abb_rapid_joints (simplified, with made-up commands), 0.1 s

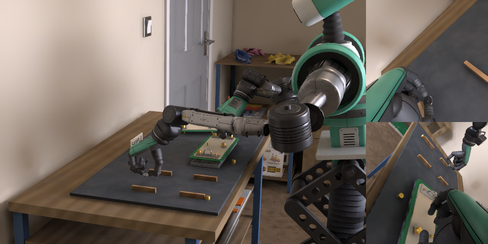R joints 54 39 -62 135 44 -75 1, 370 11 76, 29 -8 -95, 26 97 0, 18, tips 17 24 106, 17 70 108, 7 44 74, -10 42 64, -22 39 59. L joints 40 76 -40 108 62 -52 25, 525 355 42, 0 0 -100, -99 12 0, 6, tips 18 -31 106, 18 -61 108, 6 -44 69, -10 -40 61, -21 -40 56. Torso joints 229. Base. Camera -3 1742 600, 28 -92 -26, -96 -29 1
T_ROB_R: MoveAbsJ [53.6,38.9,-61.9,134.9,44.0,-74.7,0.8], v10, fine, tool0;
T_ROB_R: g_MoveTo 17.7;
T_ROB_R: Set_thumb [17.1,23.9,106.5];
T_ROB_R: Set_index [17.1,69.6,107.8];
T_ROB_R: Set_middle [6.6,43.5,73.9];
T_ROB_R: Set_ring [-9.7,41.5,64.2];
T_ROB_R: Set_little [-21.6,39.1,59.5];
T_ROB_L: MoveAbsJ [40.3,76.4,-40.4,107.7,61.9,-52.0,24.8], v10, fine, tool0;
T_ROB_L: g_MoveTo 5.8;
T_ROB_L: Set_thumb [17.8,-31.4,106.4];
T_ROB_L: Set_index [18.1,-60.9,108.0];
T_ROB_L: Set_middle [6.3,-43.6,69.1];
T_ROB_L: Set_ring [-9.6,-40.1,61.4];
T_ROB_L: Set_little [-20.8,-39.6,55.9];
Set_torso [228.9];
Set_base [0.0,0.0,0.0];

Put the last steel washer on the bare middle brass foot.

T_ROB_R: MoveAbsJ [53.4,31.0,-70.2,136.1,29.9,-78.0,3.6], v400, fine, tool0;
T_ROB_R: g_MoveTo 17.9;
T_ROB_R: Set_thumb [17.2,23.9,106.5];
T_ROB_R: Set_index [17.8,69.4,107.8];
T_ROB_R: Set_middle [6.6,43.6,74.0];
T_ROB_R: Set_ring [-9.8,40.8,64.5];
T_ROB_R: Set_little [-21.4,39.2,59.8];
T_ROB_L: MoveAbsJ [42.1,75.4,-39.8,111.6,66.3,-54.1,17.4], v300, fine, tool0;
T_ROB_L: g_MoveTo 0.0;
T_ROB_L: Set_thumb [17.6,-35.8,103.1];
T_ROB_L: Set_index [19.2,-54.3,104.4];
T_ROB_L: Set_middle [6.3,-43.6,68.0];
T_ROB_L: Set_ring [-9.6,-40.1,60.2];
T_ROB_L: Set_little [-20.3,-40.3,54.5];
Set_base [0.1,0.1,0.0];
